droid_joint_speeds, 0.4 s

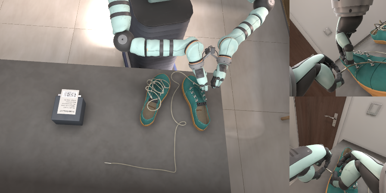R joints 66 20 -61 89 45 -85 126, 556 78 86, 14 45 -88, 97 -23 4, 7, tips 15 25 91, 15 53 92, 6 37 62. L joints 49 53 -59 107 13 -42 91, 565 109 74, 41 -33 -85, -83 24 -50, 0, tips 15 -32 90, 16 -42 91, 6 -37 53. Torso joints 250. Base. Camera 917 -356 1014, -36 14 -92, 23 97 6

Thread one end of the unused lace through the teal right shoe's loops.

[0.10, -0.20, 0.01, -0.24, 0.20, -0.33, 0.10, 0.91, 0.000, 0.000, 0.000, 0.000, 0.000, 0.000, 0.000, 0.000, 0.000, 0.00, 0.00, 0.00, 0.00, 0.00, 0.00, 0.00, 1.00, 0.000, 0.000, 0.000, 0.000, 0.000, 0.000, 0.000, 0.000, 0.000, 0.000, 0.000, 0.000, 0.000]
